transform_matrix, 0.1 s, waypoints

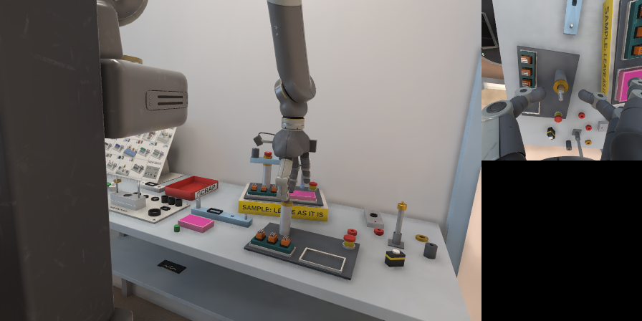R 495 -241 129, 3 0 -100, 99 -14 3, 57, tips 0 -40 164, 30 119 161, 0 41 168, -30 119 162. Base. Camera -300 -292 385, 95 23 -21, 24 -97 4
matrix: 0.144 0.989 0.027 0.495 0.990 -0.144 -0.004 -0.241 0.000 0.027 -1.000 0.129; gripper: 0.057; thumb: 0.000 -0.040 0.164; index: 0.030 0.119 0.161; middle: 0.000 0.041 0.168; ring: -0.030 0.119 0.162
base: 0.000 0.000 0.000

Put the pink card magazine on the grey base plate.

matrix: 0.150 0.988 0.026 0.495 0.989 -0.150 0.000 -0.240 0.003 0.025 -1.000 0.128; gripper: 0.152; thumb: 0.000 -0.091 0.177; index: 0.030 0.091 0.178; middle: 0.000 0.086 0.179; ring: -0.030 0.092 0.178
